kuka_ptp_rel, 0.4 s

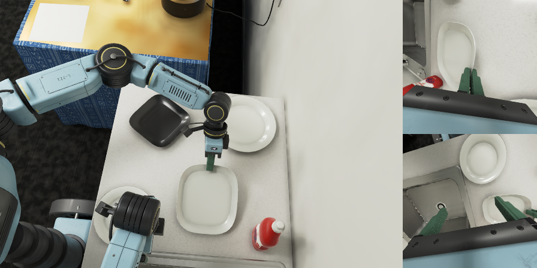R joints 100 10 -84 88 -81 98 -101, 422 18 1119, 0 0 -100, 0 100 0, 110. L joints 91 40 -103 60 126 -72 12, 573 256 993, 1 -50 -87, -1 87 -50, 4. Torso joints 325. Camera 505 -106 1924, 3 45 -89, 99 7 7

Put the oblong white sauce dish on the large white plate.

R: PTP_REL {A1 0.12, A2 0.04, A3 -0.07, A4 -0.02, A5 0.12, A6 -0.05, A7 -0.04}
L: PTP_REL {A1 3.71, A2 -0.28, A3 -1.84, A4 0.83, A5 0.38, A6 -1.71, A7 1.91}
L: GRIP(0.3)
